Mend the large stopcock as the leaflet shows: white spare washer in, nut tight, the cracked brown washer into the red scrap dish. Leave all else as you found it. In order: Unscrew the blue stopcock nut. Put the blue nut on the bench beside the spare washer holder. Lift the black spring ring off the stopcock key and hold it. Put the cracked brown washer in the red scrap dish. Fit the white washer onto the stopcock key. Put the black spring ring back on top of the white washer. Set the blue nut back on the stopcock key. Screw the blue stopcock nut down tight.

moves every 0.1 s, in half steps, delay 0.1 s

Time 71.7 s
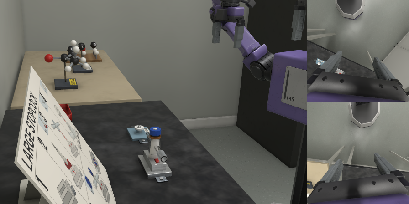C518 R566549572500600500557500418094e574528648 L600529473500600500557500418094e664517508

hold
B503500501
B510500503
B521500505
B532500508
B542500511
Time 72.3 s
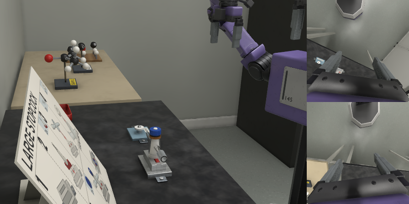C518 R563549569500600499558500418094e571528646 L597529470500600500557500418094e661517506

B551501514
B558501516
B565501517
B570501516
B573501518
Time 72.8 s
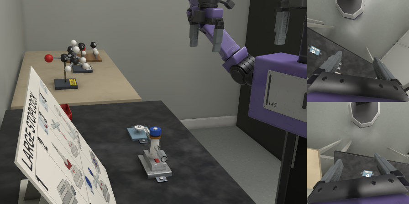C518 R541549547500600500562500421094e548528626 L581529450500600500562500421094e645517490

B574501519
B575501519
B573501519
B570501518
B564501517
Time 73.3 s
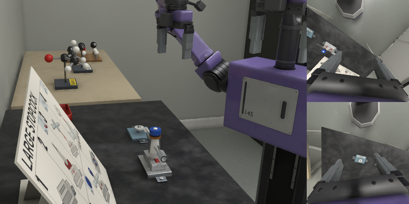C518 R514549516500600500567500425094e516528597 L560530423500600500566500425094e621517467

B558501515
B550501513
B541501510
B531501507
B520500504
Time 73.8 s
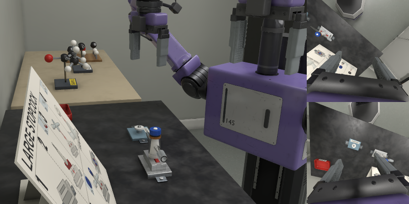C518 R497549494500600500570500429094e494528572 L547530402500600500570500429094e605517449

B509500501
hold
hold
hold
hold
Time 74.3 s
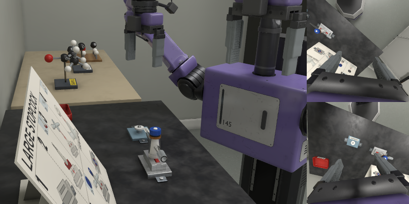C518 R495549492500600500570500429094e490528568 L546529400500600500570500429094e602517445

hold
hold
hold
hold
hold
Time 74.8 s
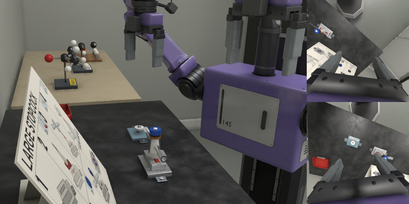C518 R495549491500600500570500429094e490528568 L545529400500600500570500429094e602517445

R503508482500534500500 L495516494500510500500
R507516464500568500500 L490534491500518500500
R513528439500598500500e529470461 L483558486500526500500
R517538419500606500500e532470445 L479576481500528500500
R520548402500608500500e533472427 L474594477500530500500
R524554390499608502500e542472415 L470606474500530500500
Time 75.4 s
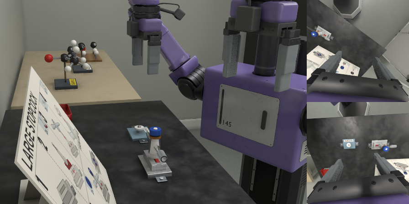C518 R497553483500600500533500406094e494523563 L543537398500600500561500421094e604516445

R526556384499608502500e547474404 L469610471500530500500
R526554384499608502500e554480402 L469610471499528502500
R522550396497608501500e557486407 L472598475499528502500
R520544410497608501500e557490417 L475584480499528502500
R517534432497608501500e569486434 L481564486500530500500
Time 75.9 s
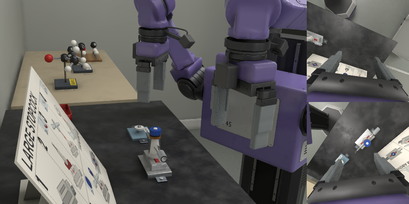C518 R502564461500600501458501409094e504518544 L537559393500600500544500410094e605518440

R513526452498602499500e604476443 L486546491500528500500
R507512471498574499500e598478462 L491526495500520500500
hold
hold
hold
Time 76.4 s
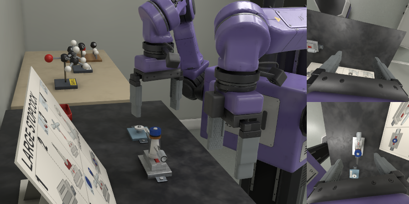C518 R504569451500600501413501451094e521515533 L534568390500600500528500404094e604520437

hold
hold
R503518499499500502460
R502536501499500502460
R500554500500500500460
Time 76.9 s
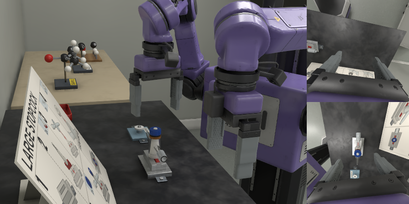C518 R504569451500600500412500452086e521515533 L534568390500600500528500404094e604520437

R500560500500500500483 L500500500
R500556500
R500548500
R499530502
hold
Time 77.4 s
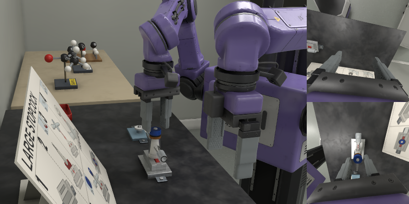C518 R504580451500600500412500452039e521515532 L534568390500600500528500404094e604520437

hold
R500500500500500500462
hold
hold
hold
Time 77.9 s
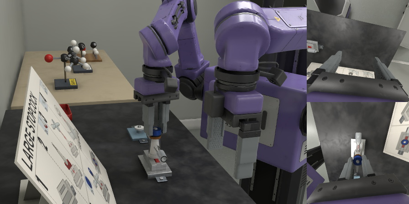C518 R504582451500600500412500452026e521515532 L534568390500600500528500404094e604520437

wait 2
R500500500500454500500
R500500500500406500500e450512512
R500500500500366500500
R500500500501356498500
R500500500501354498500e426530510
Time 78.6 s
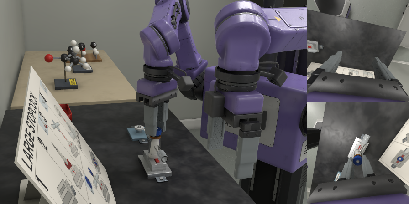C518 R504582451499600500446499416026e516516533 L534568390500600500528500404094e604520437

R500500500501354498500
R500500500501352498500e427540504
R500500500503352499500
R502500501502352501500e436544497
R502500501502354501500
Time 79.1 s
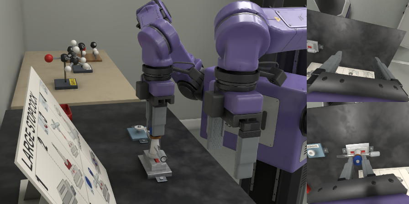C518 R504582451500600500546500411026e501523535 L534568390500600500528500404094e604520437

R500500500500354500500
R499500502503354499500e448550492
R499500502503352499500
R500500500502352501500e454556486
R500500500502352501500
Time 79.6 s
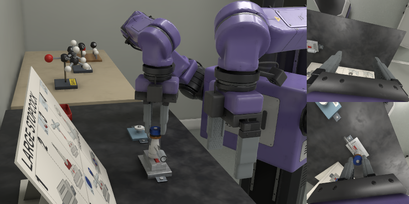C518 R504582451500600500599500485026e490533533 L534568390500600500528500404094e604520437

R500500500500354500500e463556484
R500500500500354500500
R500500500500354500500e470558482
R498500499500352500500
R500500500500352500500e477560478
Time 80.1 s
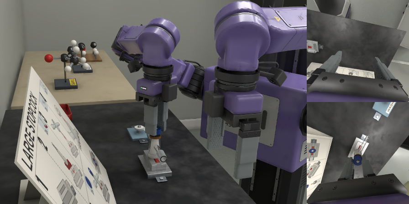C518 R504582451500600500554500584026e483543530 L534568390500600500528500404094e604520437

R498500499500352500500
R500500500500354500500e484560476
R500500500500354500500e489546482
R500500500500354500500e493530487
R500500500500352500500e497512497
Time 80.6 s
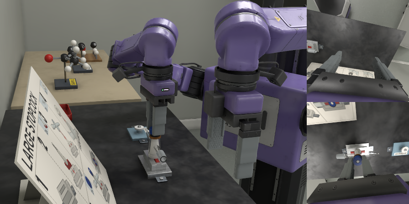C518 R504581451500600500454500589026e479555526 L534568390500600500528500404094e604520437

R500500500500352500500e500502500
R500500500500352500500e500502500
R500500500500354500500e500502500
R500500500500352500500e500500500
R500500500500352500500e500498500
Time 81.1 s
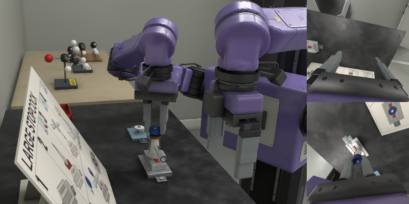C518 R504581451500600500400500505026e479557525 L534568390500600500528500404094e604520437

R500500500500352500500
R500500500500360500500
R501500498500398500500
hold
hold
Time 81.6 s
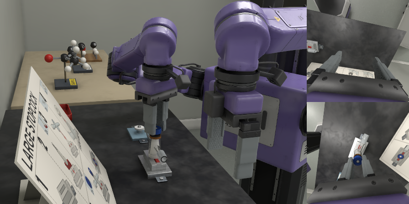C518 R504581451500600500437500423026e479560524 L534568390500600500528500404094e604520437

hold
hold
R500500500500500500511
hold
hold
hold
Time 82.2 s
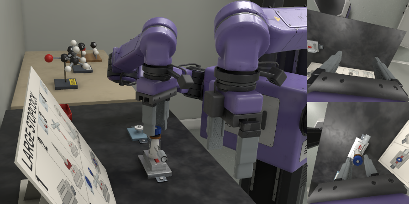C518 R504581451500600500440500420037e479560523 L534568390500600500528500404094e604520437

R500500500500508500500
R500500500500546500500
R500500500500592500500
R500498500498628499500
R502498501498644499500
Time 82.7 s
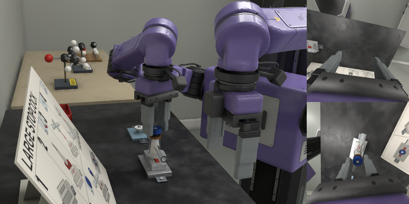C518 R504581451500600500419500441037e479558524 L534568390500600500528500404094e604520437

R500498500498646499500e513444525
R499500502500646500500
R499500502500646500500
R500500500500648500500e525446520
R500498500498648499500
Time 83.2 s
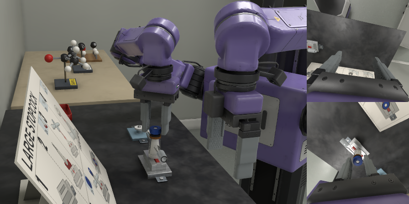C518 R504581451500600500408500540037e482546529 L534568390500600500528500404094e604520437

R500498500498648499500
R500498500500646500500e535448515
R500500500500646500500
R500500500500646500500
R500500500500648500500e545450510
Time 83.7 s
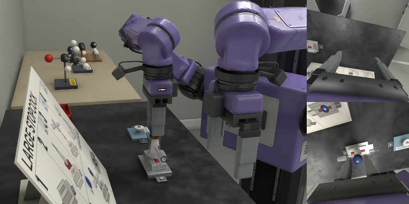C518 R504581451500600500489500599037e489535533 L534568390500600500528500404094e604520437

R500498500500648500500
R500498500500648500500
R500498500500646500500e555458505
R500498500500646500500
R500500500500646500500
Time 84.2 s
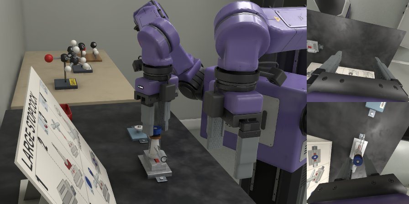C518 R504581451500600500581500559037e499524534 L534568390500600500528500404094e604520437

R500500500499648502500e564464497
R500500500499648502500
R499498502499646502500
R499500502498646499500
R500498500498646499500
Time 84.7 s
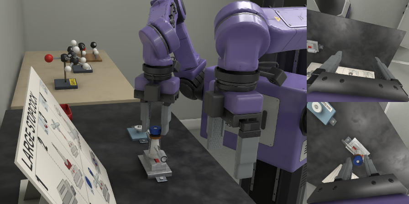C518 R504581451499600500592501460037e512517534 L534568390500600500528500404094e604520437

R500500500498648499500
R500498500500648500500e566492483
R500500500500648500500e545496489
R500500500500646500500e521500494
R500500500500646500500e504500499
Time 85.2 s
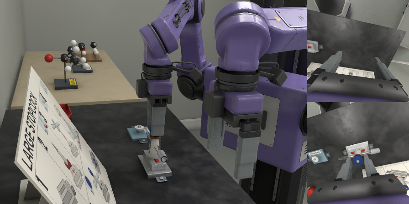C518 R504581451500600500511500401037e526514531 L534568390500600500528500404094e604520437

R499500502500646500500e502500501
R500500500500648500500e514500496
R500500500499640502500
R500500500499602502500
R500498500
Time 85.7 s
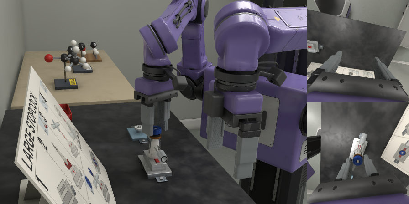C518 R504581451500600500421500439037e529515530 L534568390500600500528500404094e604520437

hold
R500500500498504499485
hold
hold
hold
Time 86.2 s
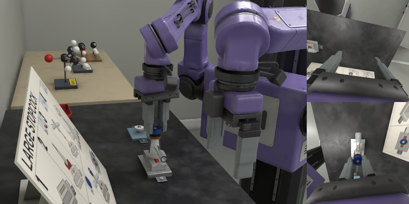C518 R504581451500600500412500452027e532514529 L534568391500600500528500404094e604520437

R500500500500492500495
R500502500502452501500
R500502500502408501500
R500502500503372499500e436504518
R500502500501356498500
R500502500501352498500
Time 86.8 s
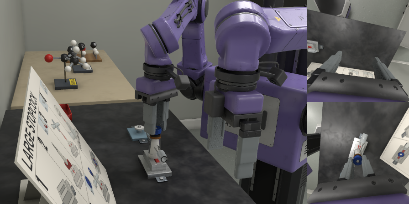C518 R504581451499600500437499422027e528514530 L534568391500600500528500404094e604520437

R500502500501352498500
R500502500503352499500e424522514
R500502500502352501500
R500502500502352501500
R500502500500352500500e429534507
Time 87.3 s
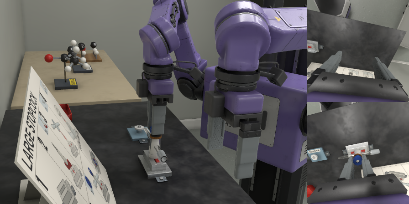C518 R504581451499600500536500407027e513517534 L534568390500600500528500404094e604520437

R499502502503352499500
R499502502503350499500
R499502502503350499500e435544499
R500502500501352498500
R500502500500352500500e439550493
